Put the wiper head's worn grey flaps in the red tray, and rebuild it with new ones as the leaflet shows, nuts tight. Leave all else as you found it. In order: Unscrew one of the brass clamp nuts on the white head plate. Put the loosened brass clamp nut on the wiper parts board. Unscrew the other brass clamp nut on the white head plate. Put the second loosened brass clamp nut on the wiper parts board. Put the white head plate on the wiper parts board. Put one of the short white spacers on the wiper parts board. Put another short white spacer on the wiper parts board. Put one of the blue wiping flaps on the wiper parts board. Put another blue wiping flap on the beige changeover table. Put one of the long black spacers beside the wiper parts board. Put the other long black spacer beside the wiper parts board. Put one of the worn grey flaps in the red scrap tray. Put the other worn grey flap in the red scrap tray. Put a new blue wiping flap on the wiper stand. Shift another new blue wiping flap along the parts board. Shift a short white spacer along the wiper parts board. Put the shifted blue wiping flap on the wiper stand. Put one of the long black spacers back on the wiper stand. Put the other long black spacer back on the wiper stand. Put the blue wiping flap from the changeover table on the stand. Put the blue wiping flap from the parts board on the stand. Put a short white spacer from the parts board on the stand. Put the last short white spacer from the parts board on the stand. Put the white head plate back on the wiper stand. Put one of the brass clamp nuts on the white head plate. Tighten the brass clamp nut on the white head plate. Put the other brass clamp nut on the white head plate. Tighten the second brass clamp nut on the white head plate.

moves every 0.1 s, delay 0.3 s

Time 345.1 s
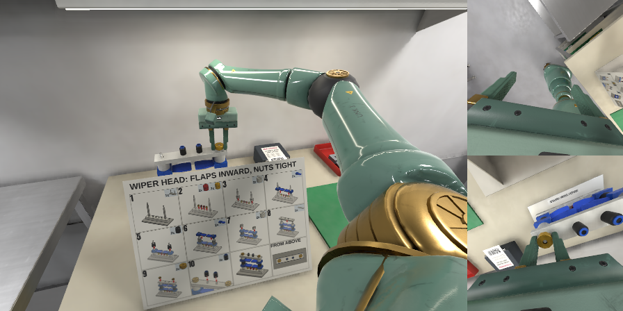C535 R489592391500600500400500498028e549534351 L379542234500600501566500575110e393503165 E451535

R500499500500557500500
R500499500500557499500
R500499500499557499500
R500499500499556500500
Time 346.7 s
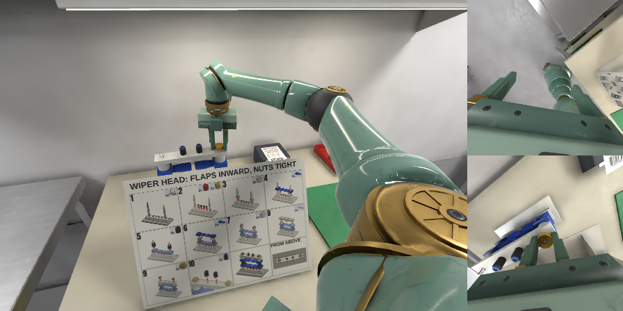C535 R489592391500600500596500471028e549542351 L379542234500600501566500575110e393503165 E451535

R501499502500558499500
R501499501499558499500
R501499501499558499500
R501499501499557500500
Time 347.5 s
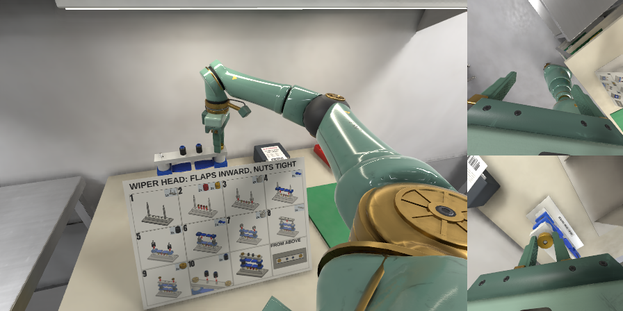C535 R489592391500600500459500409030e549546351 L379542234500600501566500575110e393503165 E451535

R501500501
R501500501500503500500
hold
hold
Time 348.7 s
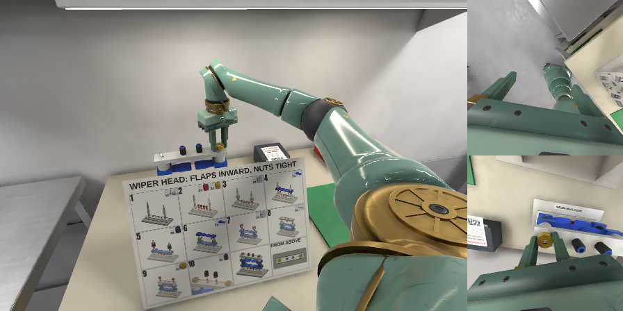C535 R489592391500600500419500441029e548548351 L379542234500600501566500575110e393503165 E451535

hold
hold
hold
hold
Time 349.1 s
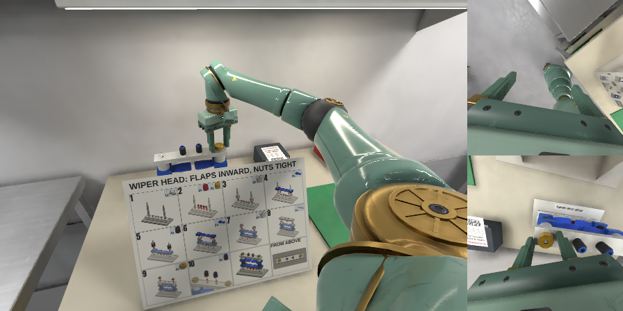C535 R489592391500600500419500442044e548548351 L379542234500600501566500575110e393503165 E451535

hold
R503489499500498500500
R509479497500495500500
R524475491500485500500
R540476485500475500500
R553482482500468500500
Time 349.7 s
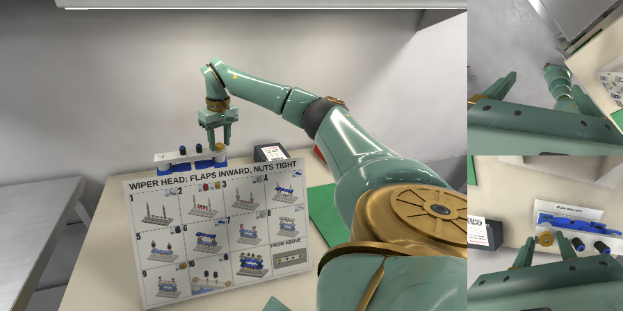C535 R490589391500600500420500440044e549547351 L379542234500600501566500575110e393503165 E451535

R560491481500463500500
R563498482500461500500
R563503484499460499500
R562508487499460499500
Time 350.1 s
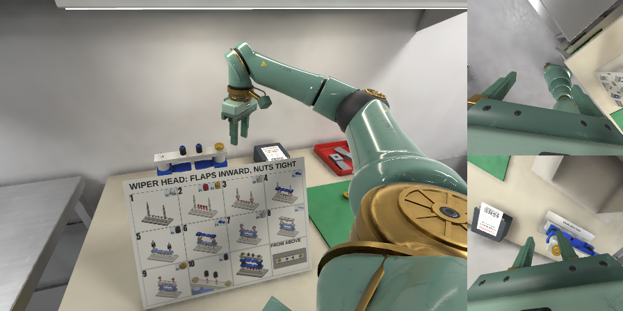C535 R508580385500600501449500414044e564542348 L379542234500600501566500575110e393503165 E451535

R562512489500461500500
R563516491500462500500
R562518494500462500500
R560522497500463499500e527494466
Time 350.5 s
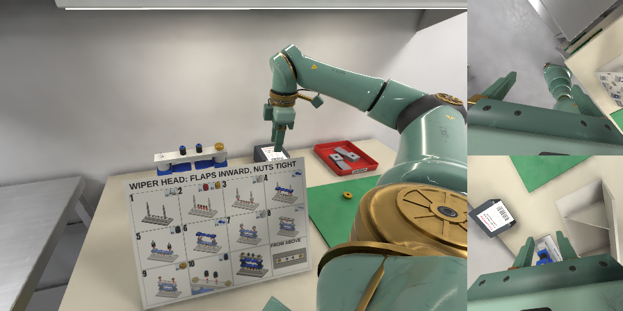C535 R535583379500600500506501400044e588540335 L379542234500600501566499575110e393503165 E451535

R559524498500464499500e522497469
R557527500500465500500
R556530502500465500500
R554534504501467500500
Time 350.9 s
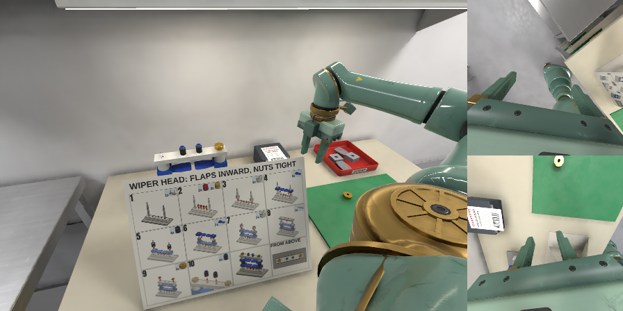C535 R562592376500600500559500419044e603537319 L379542234500600501566499575110e393503165 E451535

R551537505501469500500
R546539506501472499500e501508499
R540539506501476499500e499513503
R528532505501482500500
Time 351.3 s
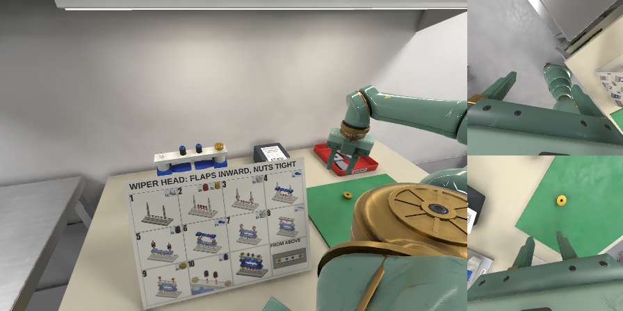C535 R586606377499600500591501458044e608536310 L379542234500600501566500575110e393503165 E451535

R518523504501489500500
R508511502501495499500
hold
R499500500500500500500
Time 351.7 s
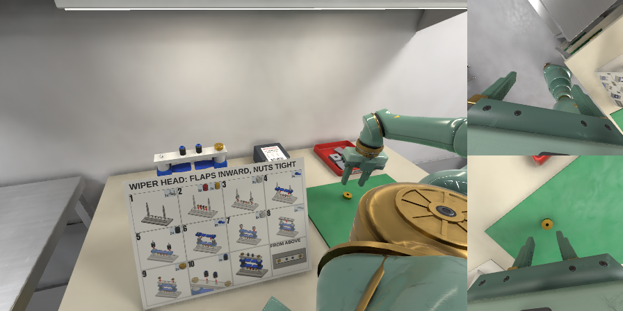C535 R601621379499600500599501489044e608540311 L378542234500600501566500575110e393503165 E451535

R500500500
hold
hold
hold
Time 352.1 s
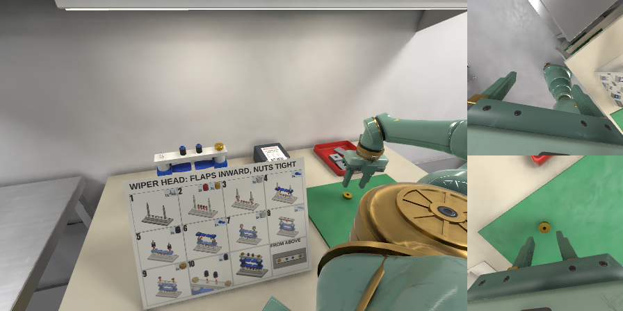C535 R602623379500600500600500492044e607541312 L378542234500600501566500575110e393503165 E451535

hold
hold
R499500500
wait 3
R500508500500507500500
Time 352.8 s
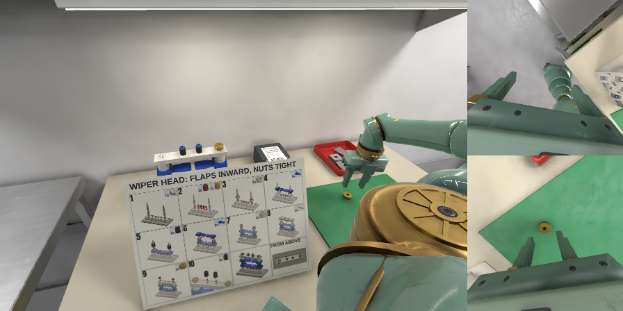C535 R602623379500600500600500492044e607541312 L378542234500600501566500575110e393503165 E451535

R499517501500514500500
R499525501500515500500
R500528501500514500500
R500524501500509500500
R500517500
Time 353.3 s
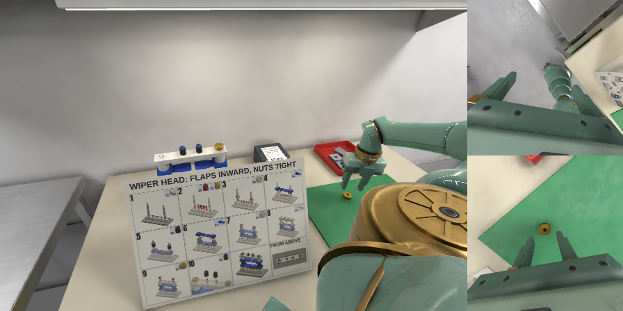C535 R602627379500600500598500481044e606542314 L378542234500600501566500575110e393503165 E451535

R500508500e500505501
R501502499
hold
R500500500500500500460
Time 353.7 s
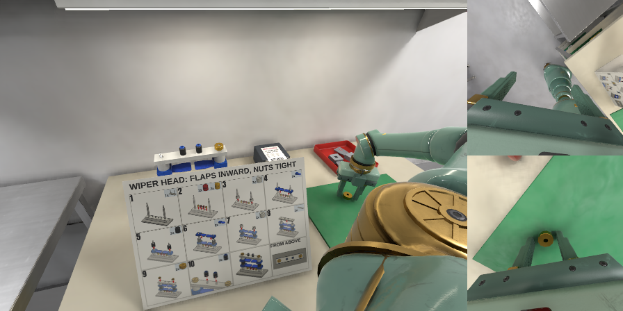C535 R602638380500600500595500468044e604546318 L379542234500600501566500575110e393503165 E451535

R500500500500500500460
R500499500500500500460
R500499500500500500490
R500499500500500500490
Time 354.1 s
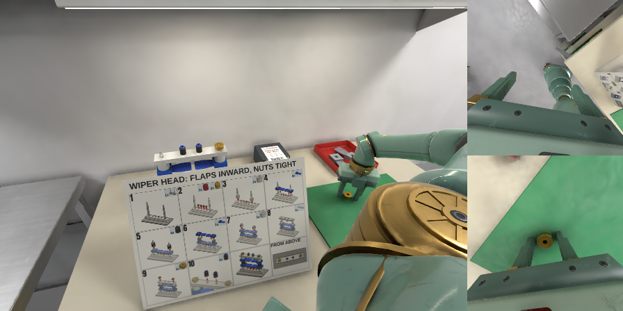C535 R602638380500600500595500468029e604546318 L379541234500600501566500575110e393503165 E451535

R500500500501500500490
hold
R500499499500500500500
hold
hold
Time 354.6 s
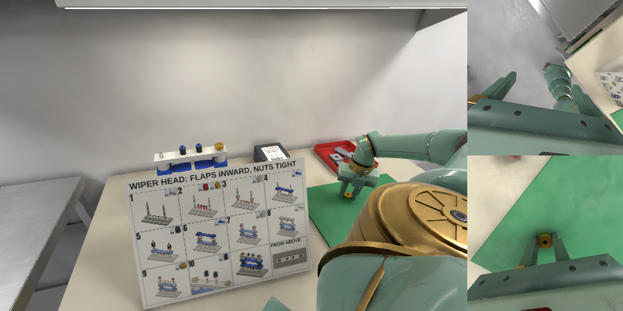C535 R602638380500600500595500468028e604546317 L379541234500600501566500575110e393503165 E451535

hold
R497490503500497500500
R491480507500494500500
R479476516500486500500
R466475525500477500500
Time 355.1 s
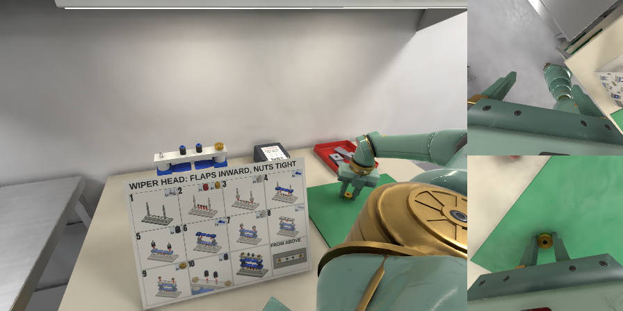C535 R602637380500600500595500469028e604545317 L379541234500600501566500575110e393503165 E451535

R457475531500471500500
R453476532500468500500
R451477531500467500500
R449477529500466500500
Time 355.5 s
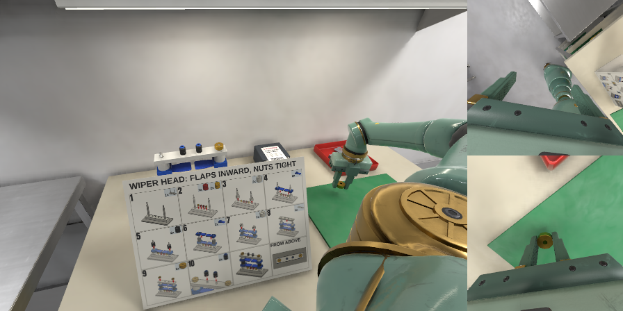C535 R593628387500600500599500489028e601543321 L379541234500600501566500575110e393503165 E451535

R447478526501465500500
R447479524501464500500
R445478521501463500500e464497525
R444478518500462500500e461494522
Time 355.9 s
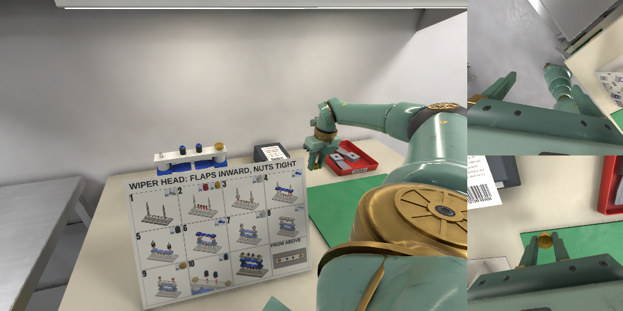C535 R569616402500600500590500544028e586543336 L379541234500600501566500575110e393503165 E451535

R443478514501461500500e460493521
R442479511501461500500
R441479507501460500500
R442480503500460500500
